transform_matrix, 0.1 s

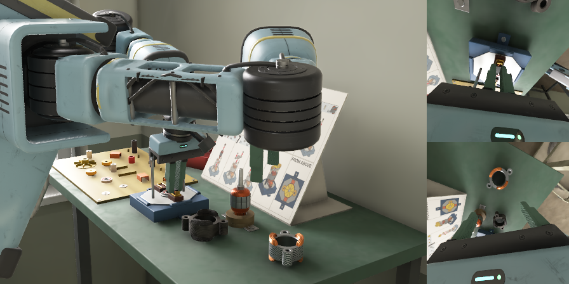R 414 -319 160, 0 0 -100, -87 -50 0, 94. L 393 -61 53, 2 18 -98, -100 10 0, 10. Base. Camera -297 -1055 500, 60 75 -28, 78 -63 0
right matrix: 0.498 -0.867 0.001 0.414 -0.867 -0.498 0.000 -0.319 0.000 -0.001 -1.000 0.160; gripper: 0.094
left matrix: -0.095 -0.995 0.020 0.393 -0.980 0.097 0.176 -0.061 -0.177 -0.003 -0.984 0.053; gripper: 0.010
base: 0.000 0.000 0.000

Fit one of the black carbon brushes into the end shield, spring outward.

left matrix: -0.096 -0.995 0.020 0.393 -0.980 0.098 0.175 -0.061 -0.176 -0.003 -0.984 0.052; gripper: 0.017
